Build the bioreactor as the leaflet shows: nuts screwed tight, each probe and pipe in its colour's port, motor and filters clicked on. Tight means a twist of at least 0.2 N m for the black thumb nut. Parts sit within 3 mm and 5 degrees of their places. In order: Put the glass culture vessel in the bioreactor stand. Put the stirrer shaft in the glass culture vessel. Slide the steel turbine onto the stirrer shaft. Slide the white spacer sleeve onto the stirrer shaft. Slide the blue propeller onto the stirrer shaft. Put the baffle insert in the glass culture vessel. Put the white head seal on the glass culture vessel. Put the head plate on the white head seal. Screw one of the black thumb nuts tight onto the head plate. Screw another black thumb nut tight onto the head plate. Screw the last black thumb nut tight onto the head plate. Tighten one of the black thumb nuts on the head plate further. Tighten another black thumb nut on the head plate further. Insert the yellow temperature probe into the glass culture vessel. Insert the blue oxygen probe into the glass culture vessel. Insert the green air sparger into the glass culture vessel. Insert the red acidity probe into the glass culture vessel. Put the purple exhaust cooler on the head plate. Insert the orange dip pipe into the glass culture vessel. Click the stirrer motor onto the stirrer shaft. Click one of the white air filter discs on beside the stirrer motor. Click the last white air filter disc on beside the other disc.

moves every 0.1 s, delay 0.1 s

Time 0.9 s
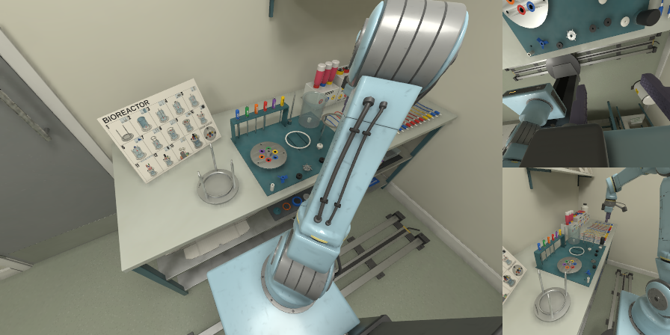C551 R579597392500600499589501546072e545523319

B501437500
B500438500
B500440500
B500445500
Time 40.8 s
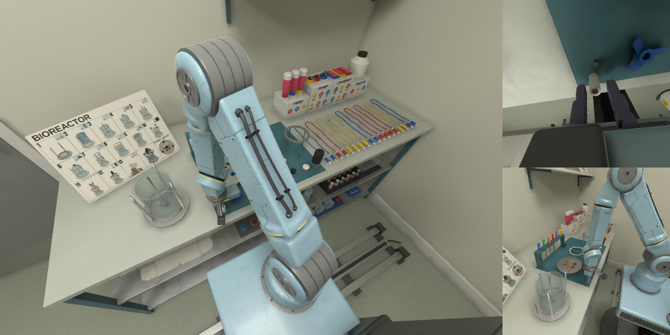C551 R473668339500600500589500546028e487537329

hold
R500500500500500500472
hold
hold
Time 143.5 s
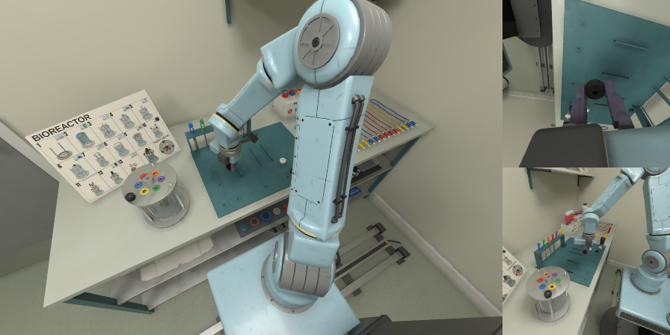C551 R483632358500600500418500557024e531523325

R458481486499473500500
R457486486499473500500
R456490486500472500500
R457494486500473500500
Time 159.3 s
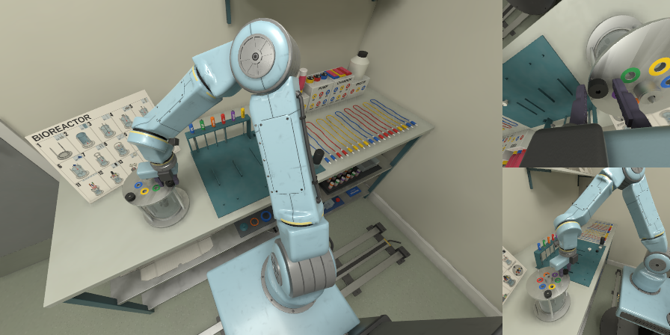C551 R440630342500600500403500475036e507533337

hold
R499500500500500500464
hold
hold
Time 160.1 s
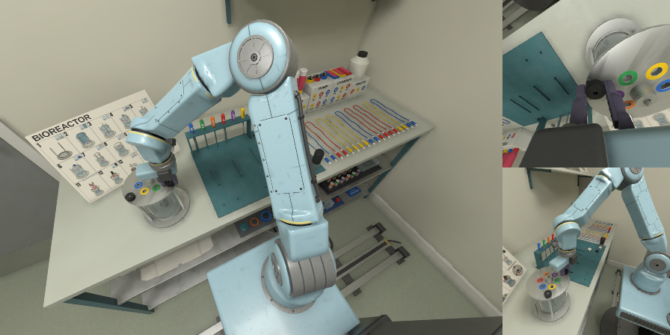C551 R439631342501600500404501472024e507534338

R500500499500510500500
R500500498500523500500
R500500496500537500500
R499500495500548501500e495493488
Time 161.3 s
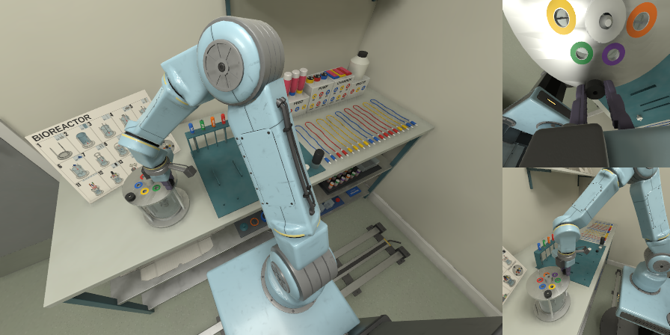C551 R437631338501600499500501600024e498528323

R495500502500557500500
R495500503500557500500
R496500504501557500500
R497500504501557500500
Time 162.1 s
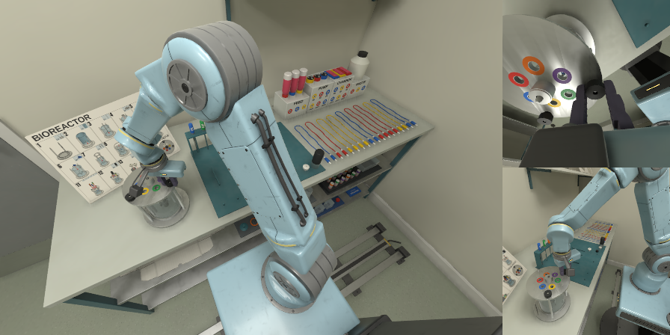C551 R434631341500600500599500485024e490527314

R503500504500556500500
R504500504500557500500
R504500503500553500500
R504500502500546500500
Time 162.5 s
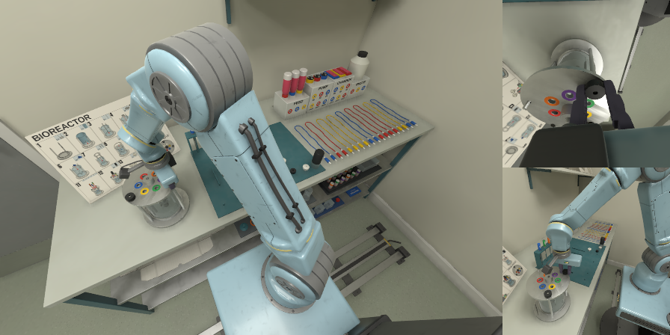C551 R435631344501600500554499416024e487527309

R504500501500537500500
R503500500500532500500
R502500500500523500500
R501500499500510500500
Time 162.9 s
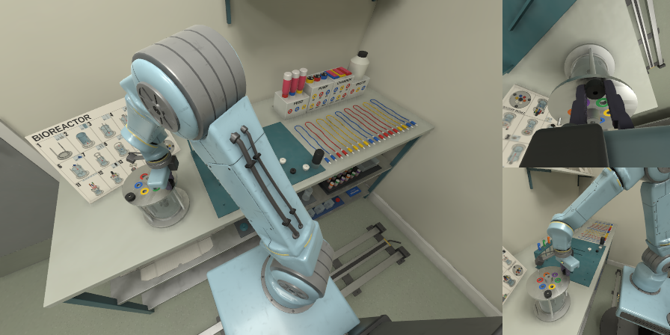C551 R436631344501600500503500400024e485527305

hold
hold
R500500499500499500512
hold
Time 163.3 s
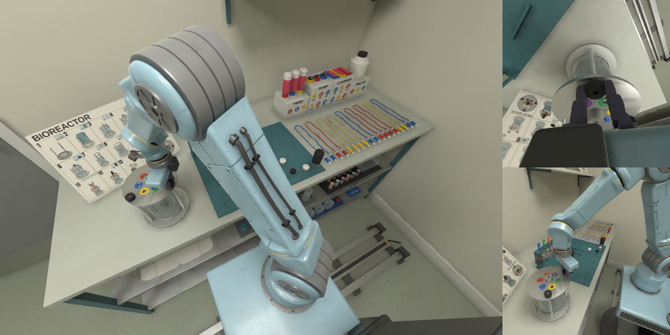C551 R437631344501600500498500400024e485527305

hold
R500500499500500500500
R499500499500498500500
R498500502500487500500
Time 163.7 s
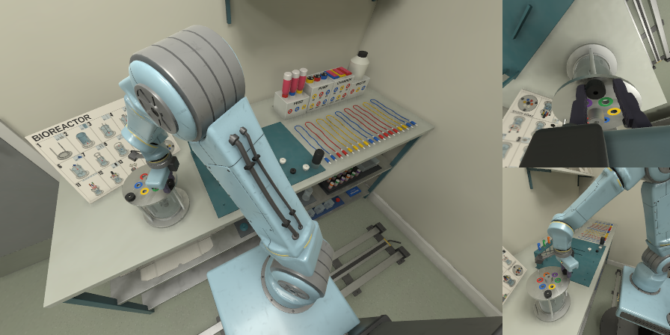C551 R437631344501600500498500400036e485527304

R496500503500473500500
R495500502500459500500
R493500499500449500500
R493500496500445500500
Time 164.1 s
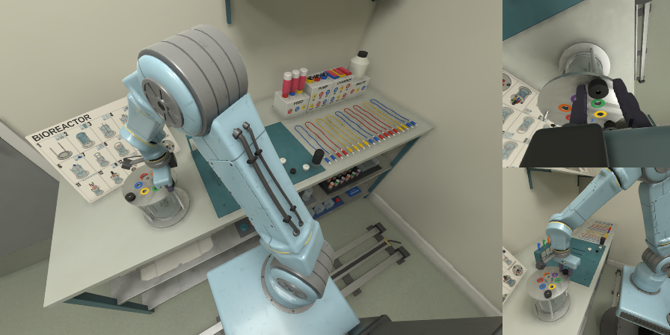C551 R435631345500600500544500410036e485527307

R494500494500444499500e507501513
R496500493500443499500
R497500492500444500500
R499500491500444500500
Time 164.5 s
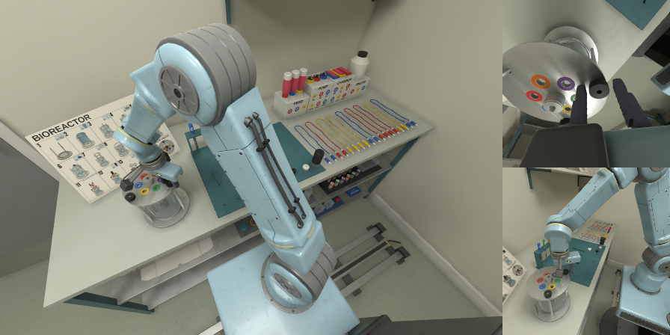C551 R432631342501600500597499474036e488528313

R501500492500444500500
R503500493500443500500
R504500493500443499500
R506500494500444499500
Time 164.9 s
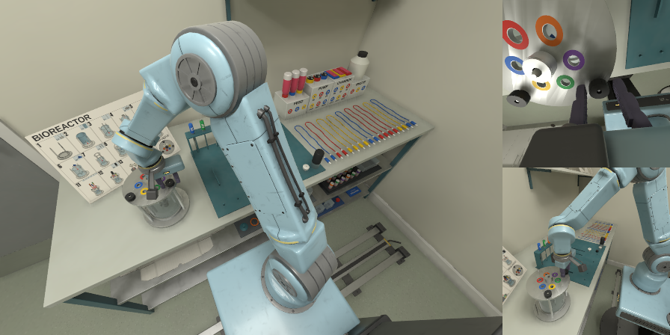C551 R433631339500600500583500556036e492528316

R507500495500443500500
R508500497500444500500
R508500498500444500500e513502514
R508500500500445500500
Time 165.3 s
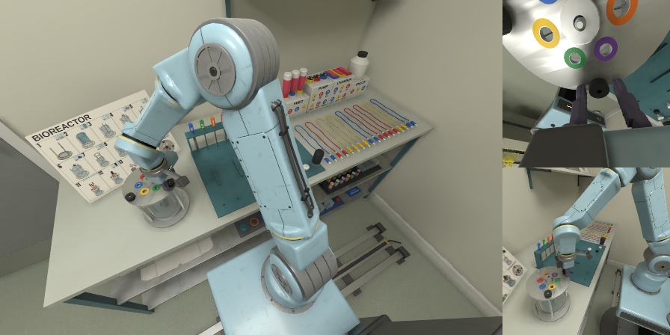C551 R436631337501600500512500599036e496528320

R508500502500446500500
R507500503500446500500
R506500505500447500500
R506500506500446500500
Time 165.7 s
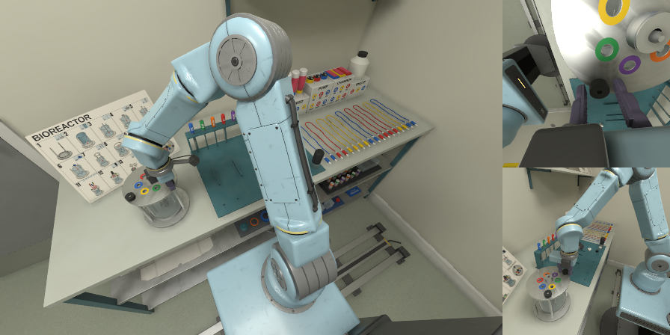C551 R439631338500600500435500576036e502529326

R504500507500447499500
R502501507500450499500
R501501507500457500500
R500500505500464500500e508509516
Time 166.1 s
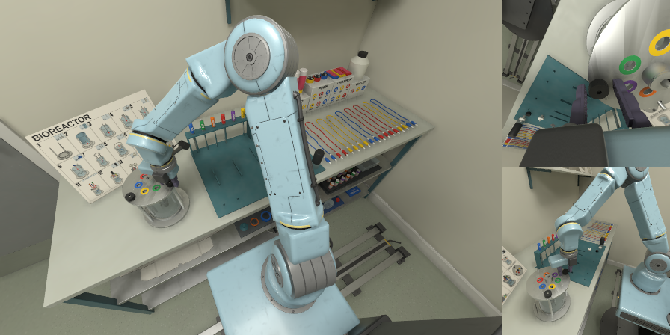C551 R441631341501600500401501511036e506531333

R498500504500469500500e505509515
R496500503499481500500e501506508
R497500500500492500500e499502503
R498500499
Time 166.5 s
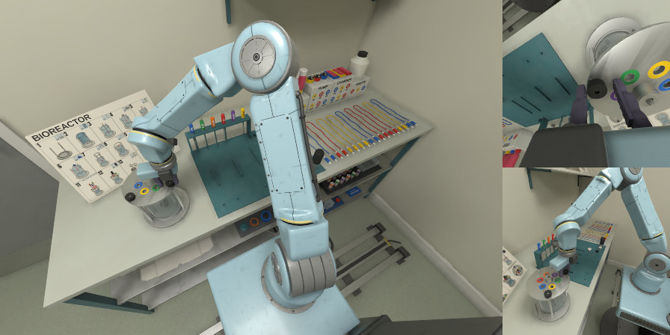C551 R440631342501600500404500473036e508535339

R499500500500500500464
hold
hold
hold
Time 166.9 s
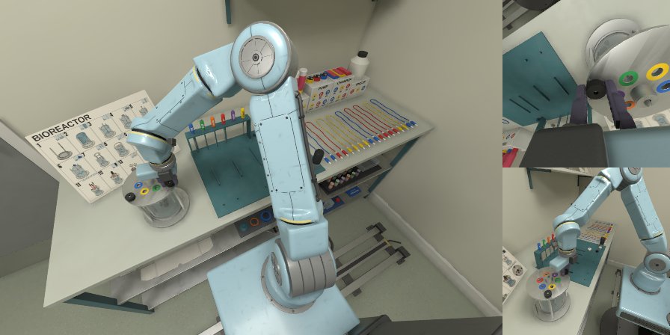C551 R440631342501600500404501472025e507535339

hold
hold
R500500500500501500500
R500500499500510500500
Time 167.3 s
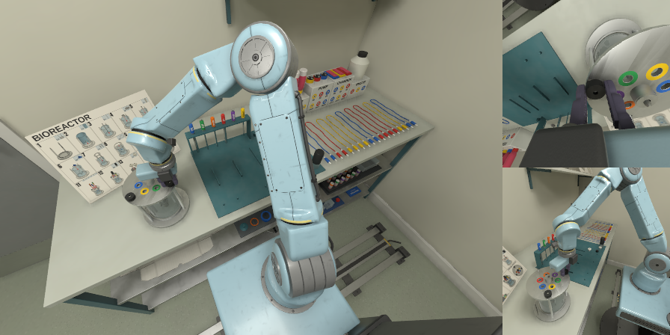C551 R439631342501600500404501472024e507535339

R500500498500522500500
R500500496500535500500
R499500495500546500500
R498500495500553501500
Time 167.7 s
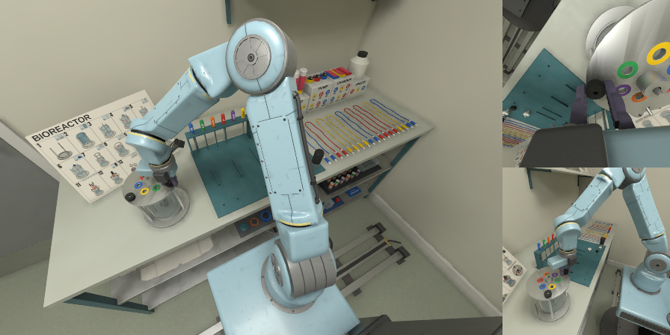C551 R439631341501600500401501512024e506533336

R497500495500554501500
R496500496500554501500
R496500497500554500500
R495500498501555500500
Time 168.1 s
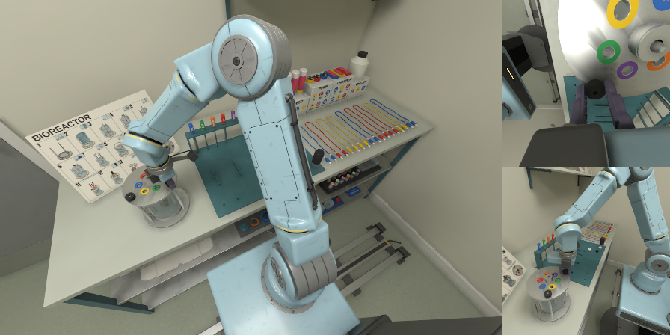C551 R438631339501600499440501580024e502530329

R494500499501556500500
R494500500501557500500
R495500501501556500500
R495500502501557500500
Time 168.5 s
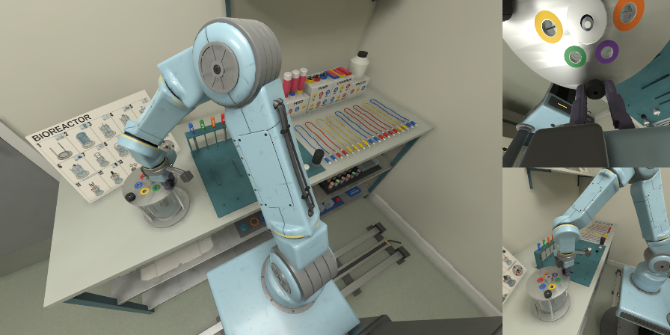C551 R436631338501600499520501598024e497528322

R496500503501557500500
R497500504500556500500
R497500505500557500500e492500492
R499500505500556500500e493500492
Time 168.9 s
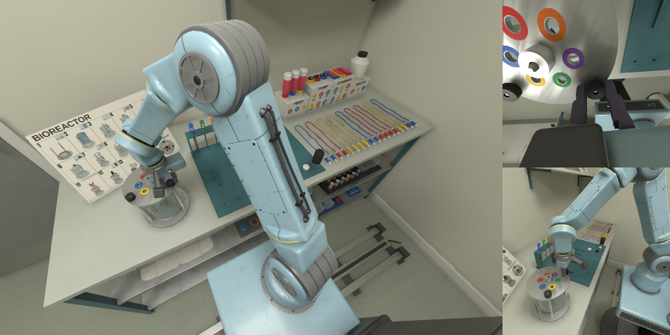C551 R434631340500600499587500549024e493527317

R500500505500557500500e492500491
R501500505500557500500e492500490
R502500505500557500500e493500490
R503500504500556500500
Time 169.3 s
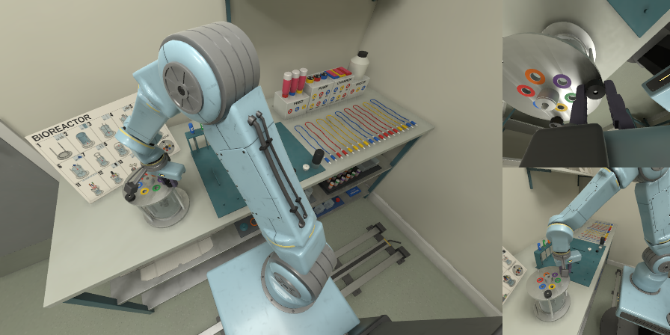C551 R434631342500600500594499467024e489527313

R504500504500557500500
R505500503500554500500
R504500501500547500500
R504500500500539500500
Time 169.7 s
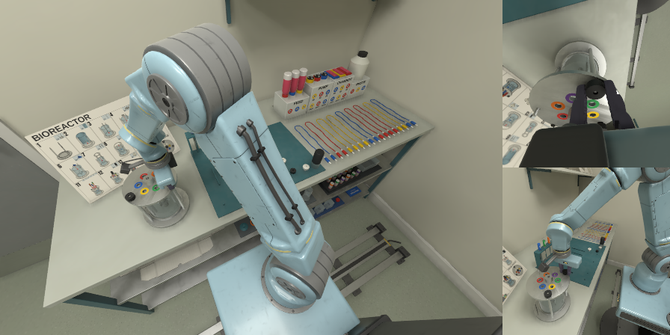C551 R435631344501600500540499408024e487527308

R503500500500532500500
R502500499500523500500
R501500499500511500500
hold
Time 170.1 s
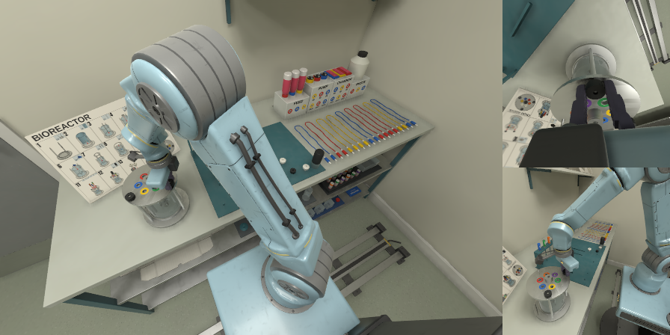C551 R436631344501600500499500400024e485527305

R500500499500500500500
hold
R500500499500499500511
hold
hold
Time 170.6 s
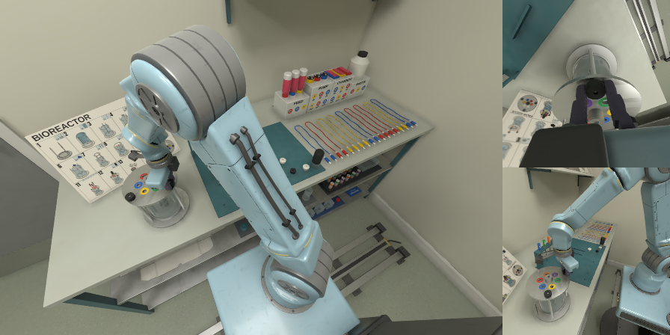C551 R437631344501600500498500400027e485527305

hold
R499500500500494500500
R497500502500482500500
R495500503500468500500
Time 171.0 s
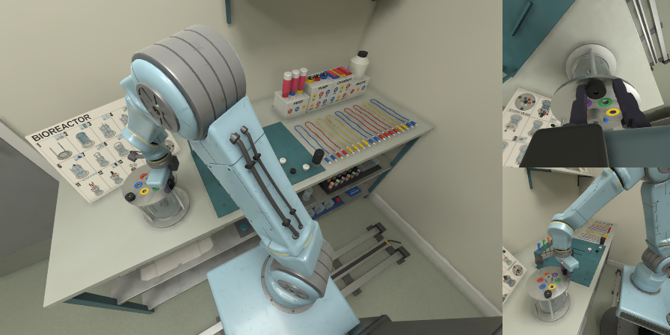C551 R436631344500600500505500400036e485527305

R494500501500455500500
R493500497500447500500
R493500495500444500500
R495500494500443499500
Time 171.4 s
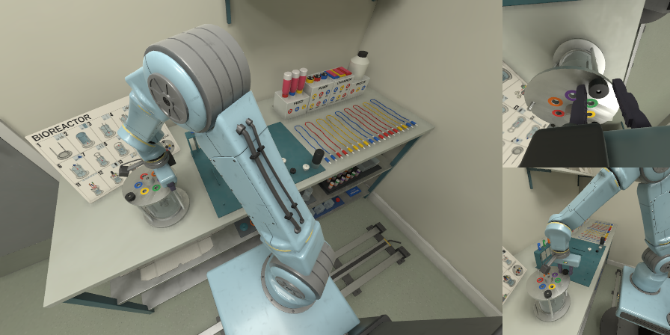C551 R433631344500600500568500427036e486528309

R497500492500443499500e508501512
R498500491500443500500e509500512
R500500492500445500500e508500510
R501500492500444500500
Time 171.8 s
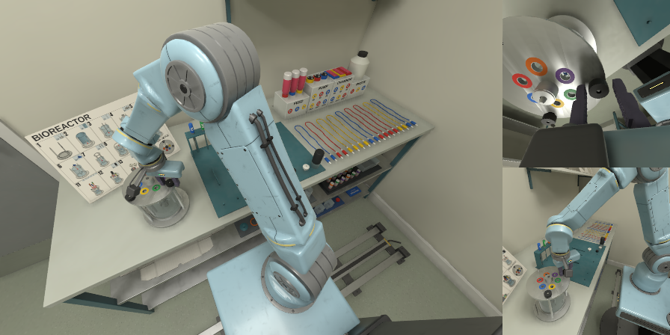C551 R432631341500600500600500504036e489528314

R503501492500443500500
R505500493500444500500
R506500494500443500500
R507500496500443500500
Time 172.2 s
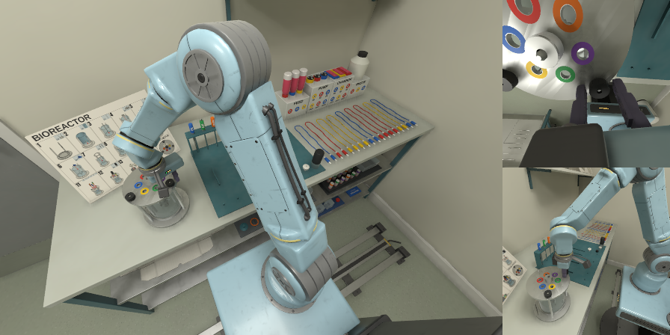C551 R434631338500600500563500577036e493528318

R508500497500443499500
R508500499500444499500
R508500501500445500500
R508500503500447500500e514503516
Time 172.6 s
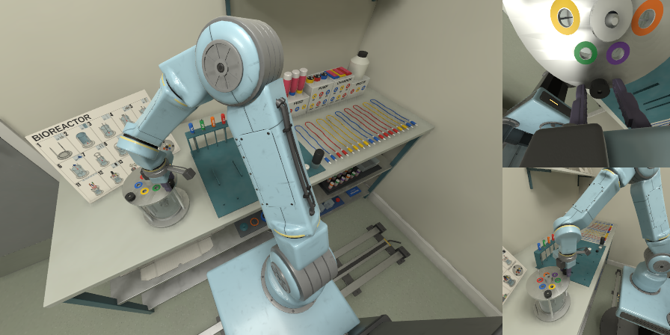C551 R437631337501600500483500599036e498528323

R507500504500446500500
R506500506500446500500
R505500506500446500500
R504500507500448500500
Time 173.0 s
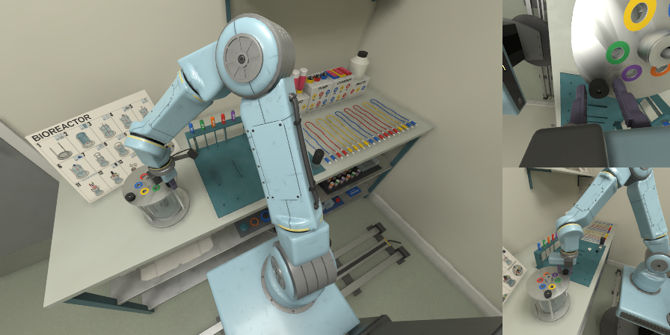C551 R440631339501600500417500555036e504530329

R502501507500454500500
R500500506500460500500
R498500504500465500500
R497500504500473499500
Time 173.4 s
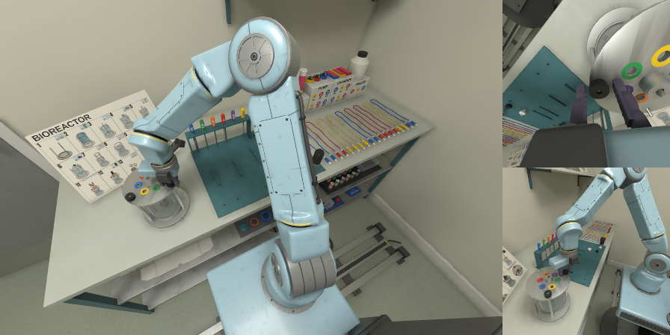C551 R441631341500600500400500491036e507533336

R497500502500485499500
R497500500
hold
R499500500499500500464
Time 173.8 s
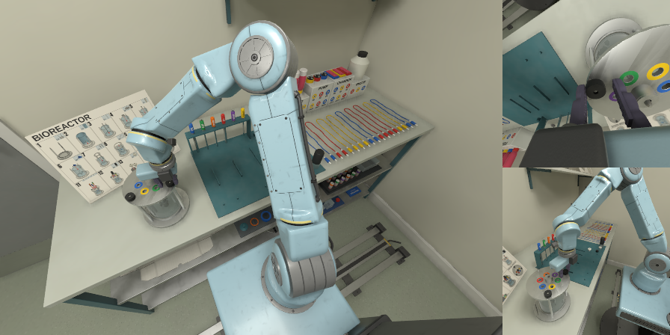C551 R439631342501600500404501472036e507535339

hold
hold
hold
hold
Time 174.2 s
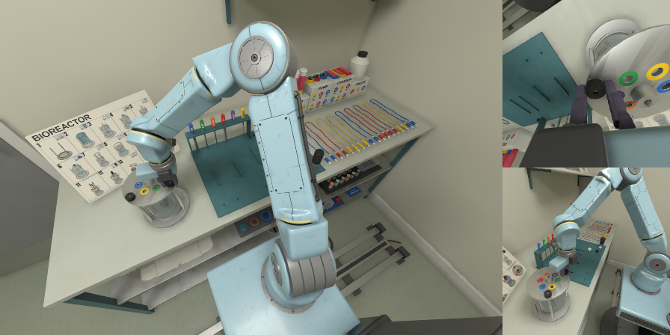C551 R439631342501600499404501472025e507535339

hold
R500501499500503501500
R500501498501514501500
R500500497500527500500
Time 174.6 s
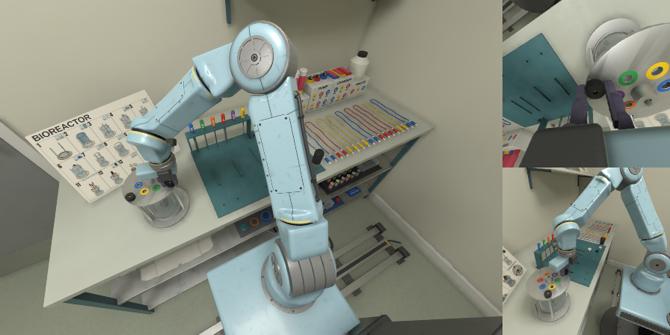C551 R439631342501600500403501477024e507535339

R500500496500540500500e495494489
R499501495500550500500e493493486
R498500495500553500500e491492484
R497500495500554500500e490493483
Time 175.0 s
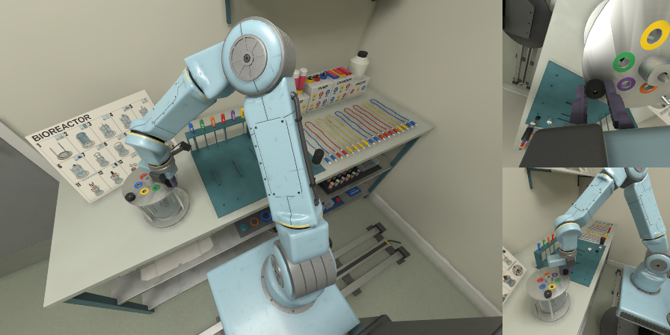C551 R439631340501600499408501539024e505532334

R496500496500555500500e490494483
R495500497501554500500e489495484
R495500498501554500500
R494500499500555500500
